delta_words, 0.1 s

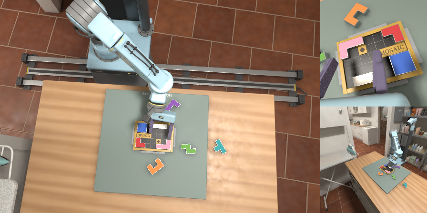R -36 957 121, -16 57 -81, -98 0 20, 63. Base. Camera 1028, -1 98 22, 100 1 0

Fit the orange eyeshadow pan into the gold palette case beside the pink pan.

R right 4 up 7 near 35 cw 11 B500500500
